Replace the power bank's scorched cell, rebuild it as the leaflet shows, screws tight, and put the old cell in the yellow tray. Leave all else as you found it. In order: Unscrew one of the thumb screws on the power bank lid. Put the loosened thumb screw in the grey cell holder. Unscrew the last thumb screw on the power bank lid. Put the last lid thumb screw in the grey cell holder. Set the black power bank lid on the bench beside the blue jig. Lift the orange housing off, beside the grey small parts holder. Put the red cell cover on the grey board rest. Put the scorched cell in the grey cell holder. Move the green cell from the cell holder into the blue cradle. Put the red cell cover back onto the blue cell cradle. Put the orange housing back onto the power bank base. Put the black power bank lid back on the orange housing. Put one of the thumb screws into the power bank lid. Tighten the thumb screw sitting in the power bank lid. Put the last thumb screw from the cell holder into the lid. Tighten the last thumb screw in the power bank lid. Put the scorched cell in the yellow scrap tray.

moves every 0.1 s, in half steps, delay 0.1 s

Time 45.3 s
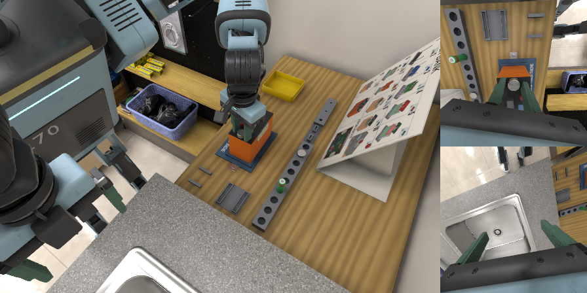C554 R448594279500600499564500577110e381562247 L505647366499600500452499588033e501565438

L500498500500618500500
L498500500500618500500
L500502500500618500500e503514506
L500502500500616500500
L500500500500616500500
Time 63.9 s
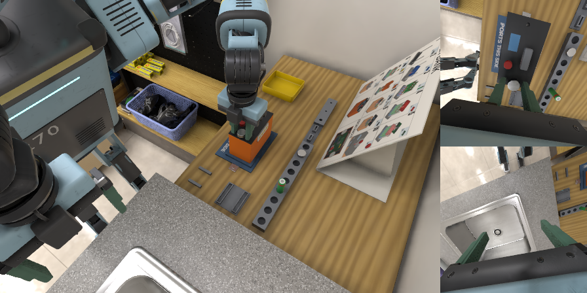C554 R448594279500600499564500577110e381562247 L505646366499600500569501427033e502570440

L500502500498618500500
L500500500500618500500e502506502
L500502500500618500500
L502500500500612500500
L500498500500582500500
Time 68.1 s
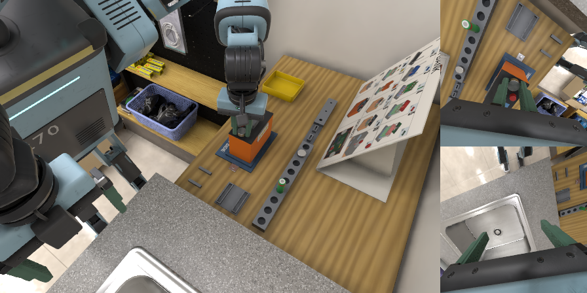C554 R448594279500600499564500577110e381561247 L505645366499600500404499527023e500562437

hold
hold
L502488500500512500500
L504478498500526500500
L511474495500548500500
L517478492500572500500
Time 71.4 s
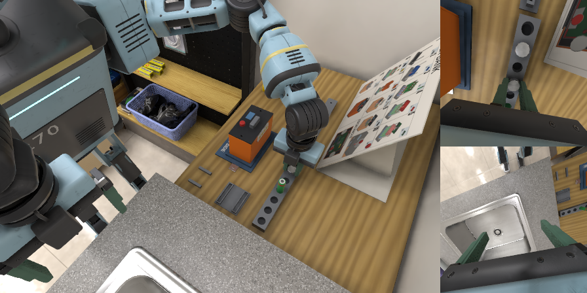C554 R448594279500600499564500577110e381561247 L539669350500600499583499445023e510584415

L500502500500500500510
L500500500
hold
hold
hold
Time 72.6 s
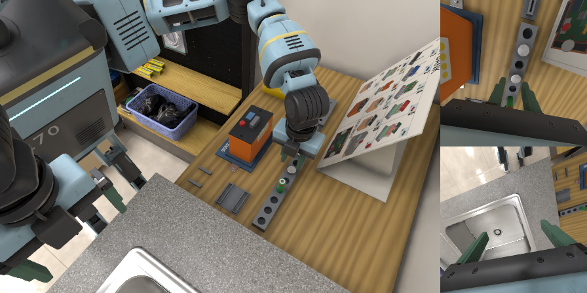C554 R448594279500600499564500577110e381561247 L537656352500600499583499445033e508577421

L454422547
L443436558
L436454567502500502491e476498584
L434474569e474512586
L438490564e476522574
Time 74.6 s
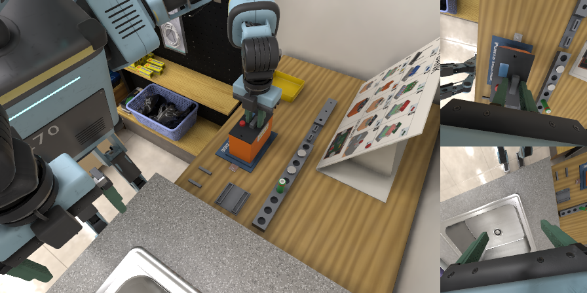C554 R448594279500600499564500577110e381561247 L514647376499600500583501445022e499578450

L500502500
hold
hold
L500486500
L500468502
L503448512
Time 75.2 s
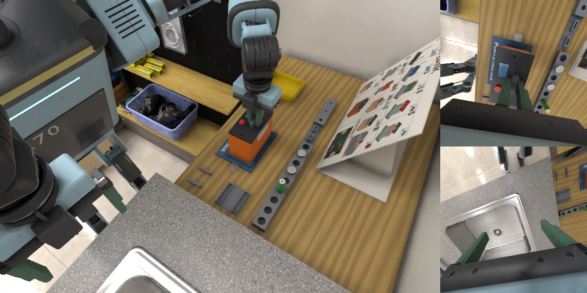C554 R448594279500600499564500577110e381561247 L514645376499600500583501445013e499578450

L505440525
L509438545
L513442566
L515460578
L519486585
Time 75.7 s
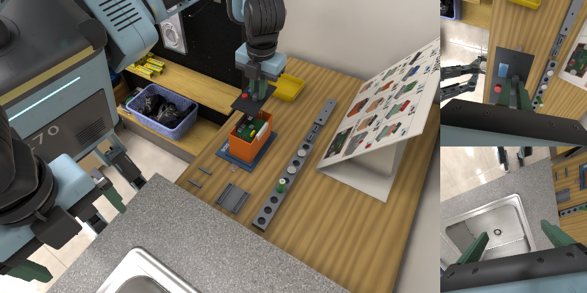C554 R448594279500600499564500577110e381561247 L517629387499600499583500445013e494579459

L518516587
L519542583
L516566572
L513582562
L511592549e467542526
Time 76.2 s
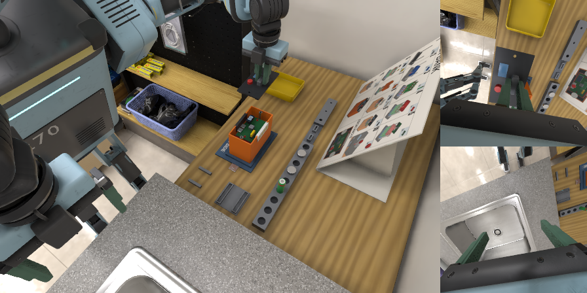C554 R448594279500600499564500577110e381561247 L521639409499600500583501445013e484595473

L510596537e471528521
L507592527e480518514
L504584519e489510507
L501564512
L501540506
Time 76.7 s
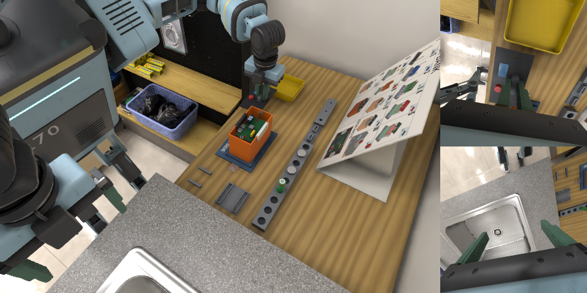C554 R448594279500600499564500577110e381561247 L523665417499600500583501445013e477602478

L502520502
hold
hold
hold
L498512498
L498524498500502498500
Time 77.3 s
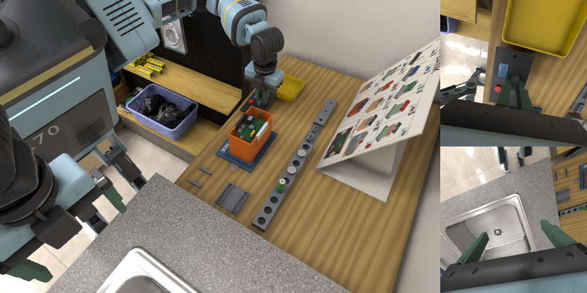C554 R448594279500600499564500577110e381561247 L523667417499600500583500445013e477602478

L498520498
L498510500
L500504500
L500504500500500500511
hold
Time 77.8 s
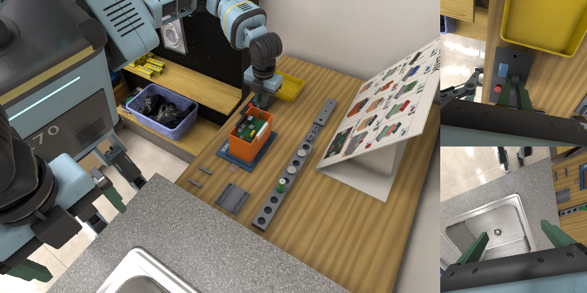C554 R448594279500600499564500577110e381561247 L523671417500600500583500444013e478602478

hold
hold
L500482500
L500462498
L497444490
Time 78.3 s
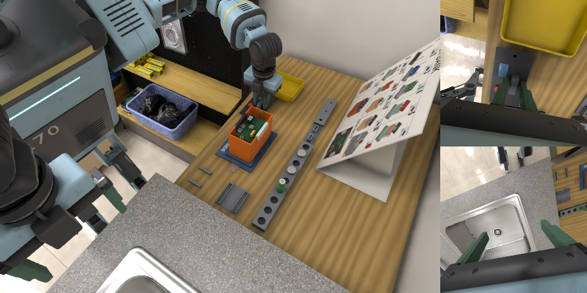C554 R448594279500600499564500577110e381561247 L523669417500600500583500444024e477602478

L494434479
L490426463
L486426446500498502540
L482436430500498502540
L477452419500500500540
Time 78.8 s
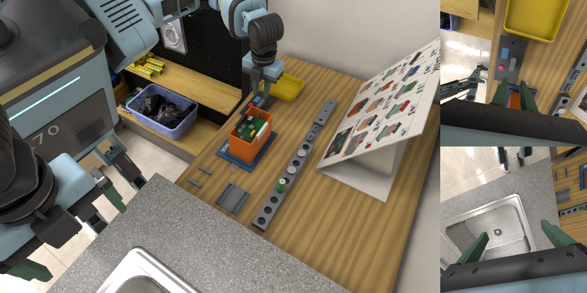C554 R448594279500600499564500577110e381561247 L521652409500600500583500444032e481598475

L474470412500500500540
L474484409500500500527
L476498413e546446435
L478508423e539466436
L484512442498500502500e528478451
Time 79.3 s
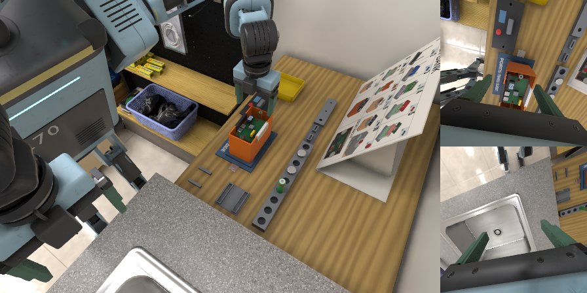C554 R448594279500600499564500577110e381561247 L514645386500600500583500445088e494582460

L492510463e516484468
L496506483
hold
L500500500
hold
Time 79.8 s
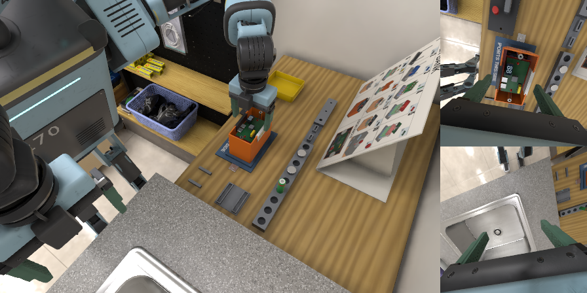C554 R448594279500600499564500577110e381561247 L512647377500600500583500445088e498578452

hold
hold
L502508500500498500500
L504516500502498500500
L502526500
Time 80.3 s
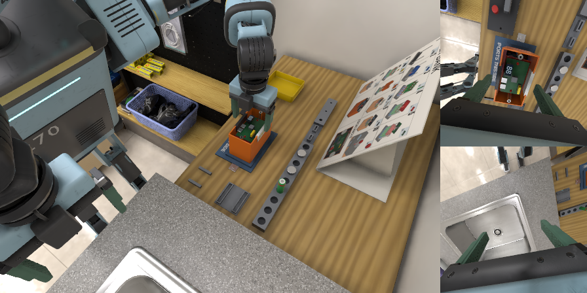C554 R448594279500600499564500577110e381561247 L512648377499600500584500445088e499578452

L502530500
L500526500
L500518500
L500510500
L500504500500500500476
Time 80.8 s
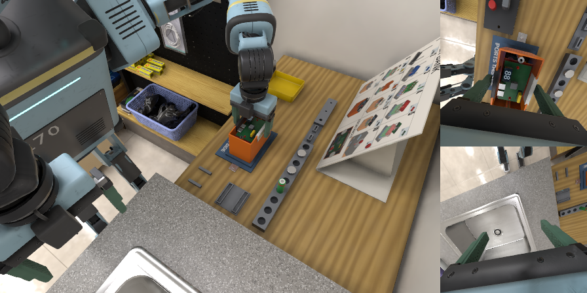C554 R448594279500600499564500577110e381561247 L512654377499600500584501445088e500579450

L500502500
L500502500
hold
hold
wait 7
L500484500
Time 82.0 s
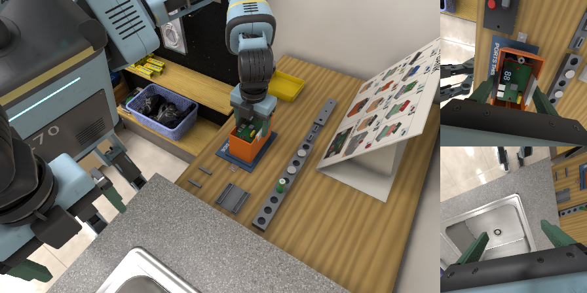C554 R448594279500600499564500577110e381561247 L512655377499600500584501445074e500579450

L500464500
L500448500
L498442500
L500442500
L500442500
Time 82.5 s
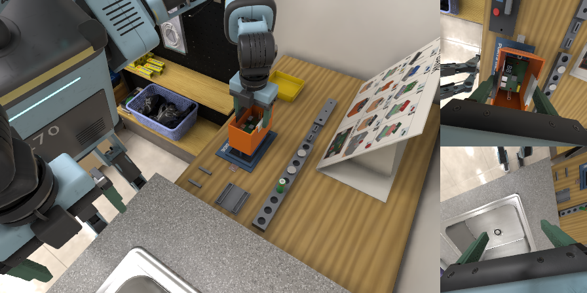C554 R448594279500600499564500577110e381561247 L512643377499600500584501445074e498577452

L500442500
L500444500
L506452503e498496504
L513462508
L536470520
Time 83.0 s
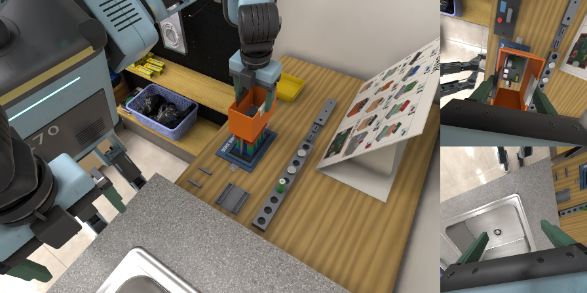C554 R448594279500600499564500577110e381561247 L513629378499600500584501445074e497573453

L561474533
L579488545
L589506550
L589528550
L585546548500500498500
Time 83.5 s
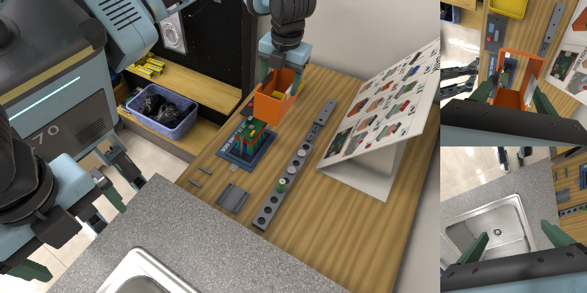C554 R448594279500600499564500577110e381561247 L534627389499600500584501445074e496576456

L576562543
L566576538
L551584528
L536582520
L521566510
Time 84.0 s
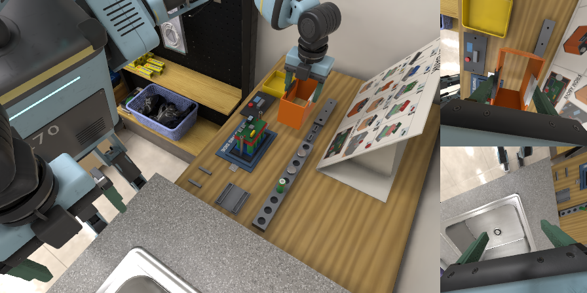C554 R448594279500600499564500577110e381561247 L549645398499600500584501445074e497579454

L508544503e504516498
L502522500
hold
hold
hold
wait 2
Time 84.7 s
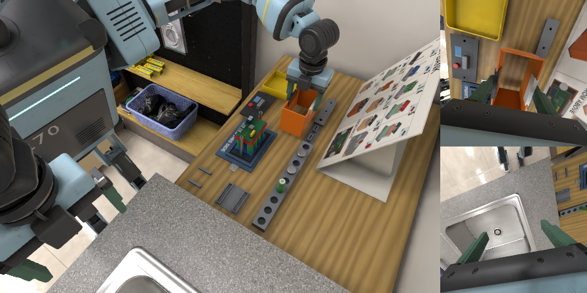C554 R448594279500600499564500577110e381561247 L551653399499600500584501445074e499582453

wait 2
L498512500
L498524500
L500520500
L500508500
L500504500
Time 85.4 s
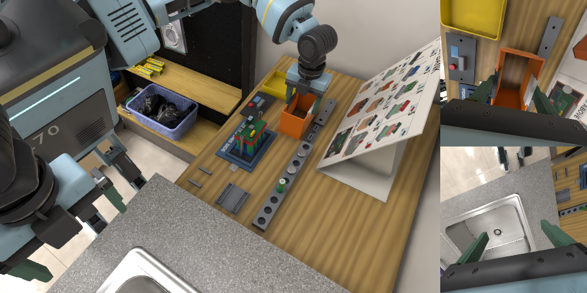C554 R448594279500600499564500577110e381561247 L551657399499600500584501445074e499583452

L500502500498500498514
L500500500
L500498500500500500500
hold
L500500500
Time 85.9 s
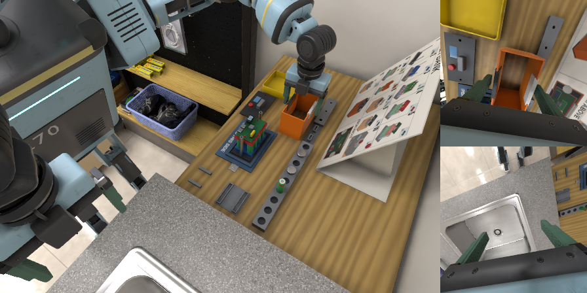C554 R448594279500600499564500577110e381561247 L551657399500600500584500445088e499583453

hold
hold
L498480500
L498462500
L496458498
L491464495
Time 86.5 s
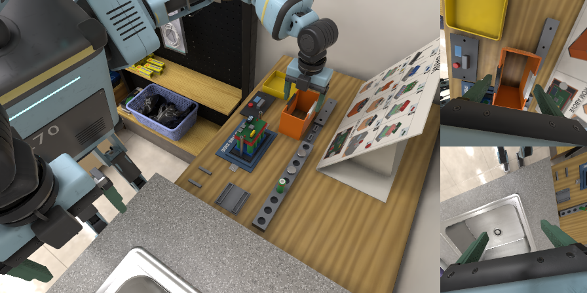C554 R448594279500600499564500577110e381561247 L551652399500600500584500445088e498582453

L472466485
L451468472
L428476460
L415486452500500502481
L409496448
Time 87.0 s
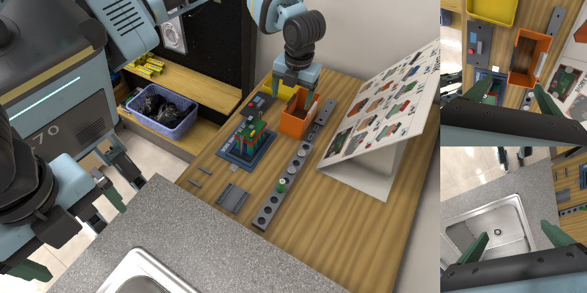C554 R448594279500600499564500577110e381561247 L538644392500600500584499445088e497580456

L409504448e505500492
L413512450
L420516457
L441514467
L462512478
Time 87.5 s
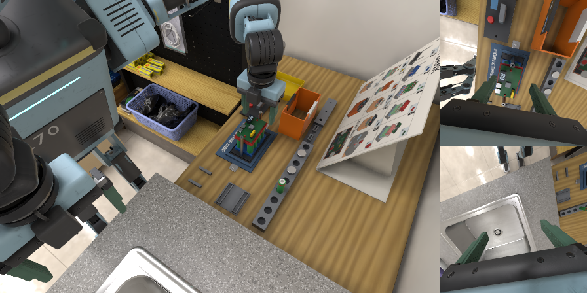C554 R448594279500600499564500577110e381561247 L514646378500600500584500445069e498578453

L483508490
hold
hold
L500500500
L500502500
L500510500
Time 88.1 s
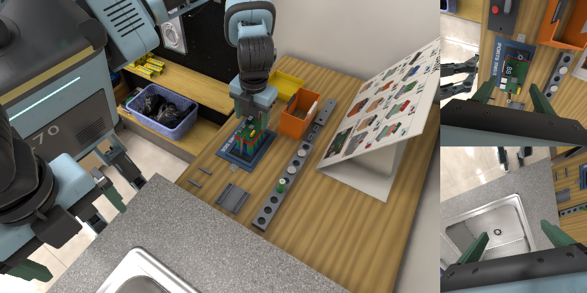C554 R448594279500600499564500577110e381561247 L512647377500600500584500445069e499578452

L500518500502498500500
L500524500
L502526500
L500528500
L500528500
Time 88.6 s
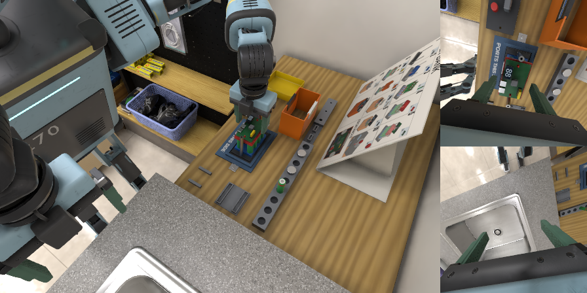C554 R448594279500600499564500577110e381561247 L512652377499600500584501446069e499579451

L500522500
L500514500
L500508500
L500506500500500500477
hold
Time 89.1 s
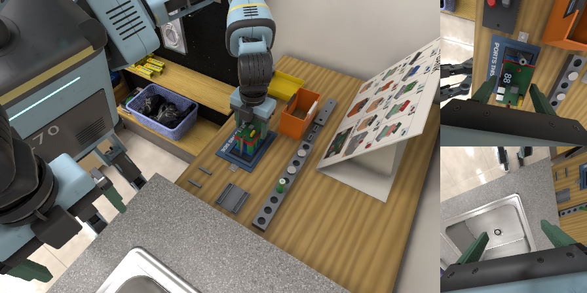C554 R448594279500600499564500577110e381561247 L512657377499600500584501446069e500580450

L500502500
hold
hold
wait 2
L500484500
L500466500
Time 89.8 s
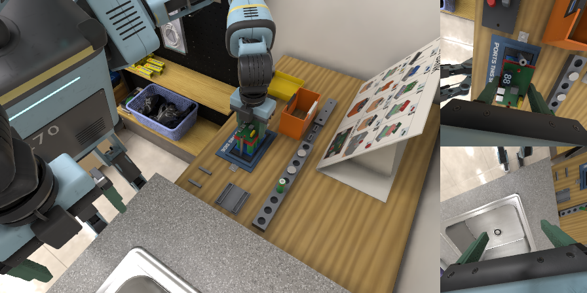C554 R448594279500600499564500577110e381561247 L512658377499600500584501446057e500580449

L500456498
L496454498
L487454490
L472456479e503490492
L454464465e509482475
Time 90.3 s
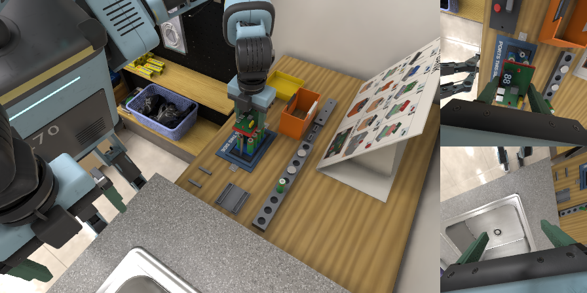C554 R448594279500600499564500577110e381561247 L510646376500600500584500446057e499576451

L437476453500502500500
L426496445
L422514441
L424534443
L429548448
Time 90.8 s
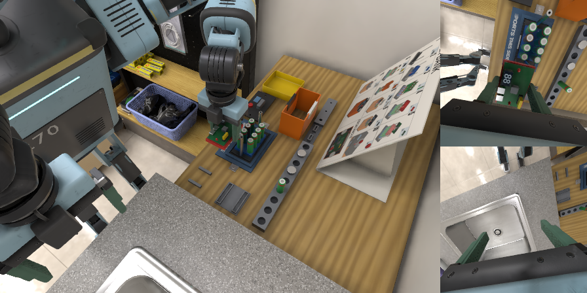C554 R448594279500600499564500577110e381561247 L492644362500600501584500445057e502569438

L437562453e520510416
L446572460
L457578469
L468576476
L481560486
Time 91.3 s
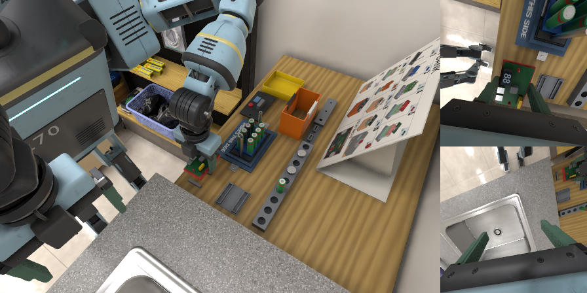C554 R448594279500600499564500577110e381561247 L477662351499600501584501445057e507571414

L491538493498502500500
L498518498
hold
L500500500
hold
L500502500
L500514500502498498500e501514490
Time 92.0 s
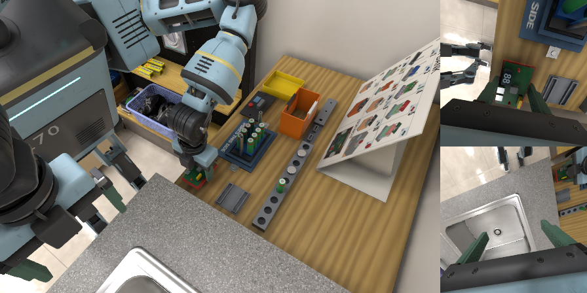C554 R448594279500600499564500577110e381561247 L475669350499600500583500445057e508576408

L502524500
L502518498502498500500
L500510500
L500504500
L500504502500500500512
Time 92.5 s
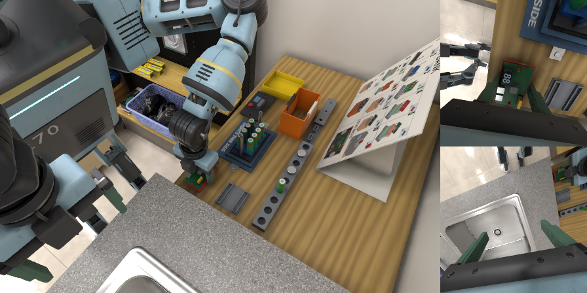C554 R448594279500600499564500577110e381561247 L475673349500600501584501446057e508578406

hold
L500500500
hold
hold
hold
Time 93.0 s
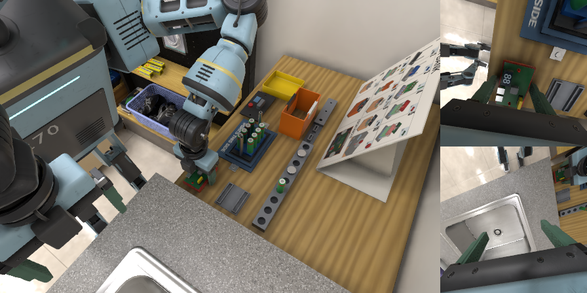C554 R448594279500600499564500577110e381560247 L475673350500600501584501446069e508578406

L500482500
L500464500
L502454500
L504450502
L515442512
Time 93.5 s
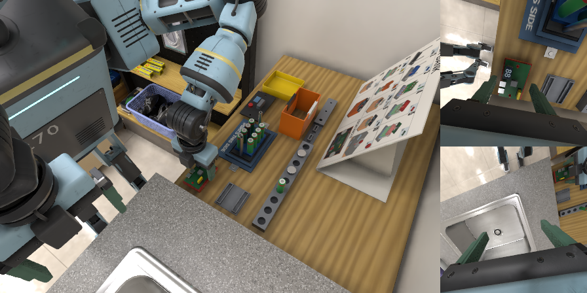C554 R448594279500600499564500577110e381560247 L475666350500600501584501446069e508574408

L528438521e493474560
L543436533e491484578
L556440542e488492587
L567450550500500500500
L574464555500500500486
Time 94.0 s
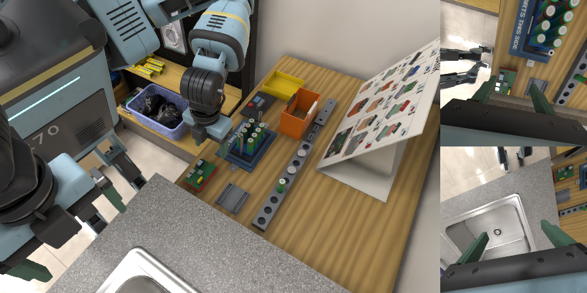C554 R448594279500600499564500577110e381561247 L486649358500600501584501446069e505569425

L578476557
L578486559
L572498556
L565508548500500500500e487532547
L549514534
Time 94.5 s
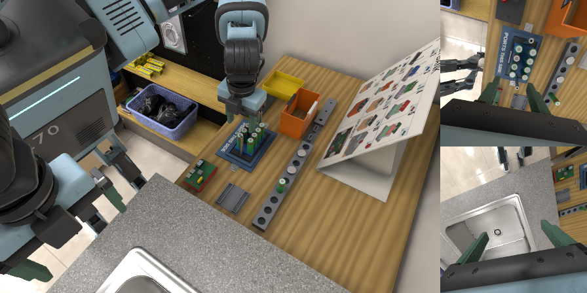C554 R448594279500600499564500577110e381561247 L506645373499600500584501446055e500573447

L530516521
L513510510
hold
hold
hold
L498506504500500500468
